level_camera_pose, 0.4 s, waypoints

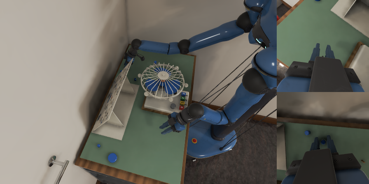R -94 964 911, -37 93 0, 0 -1 100, 28. L 140 900 361, -63 77 -14, -21 0 98, 23. Base. Camera 1806, 0 82 57, 100 0 0
R476741478463593500500499600028 L535725340437577486479500598023 B500500500

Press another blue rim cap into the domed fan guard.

R476742478462593500500499600000
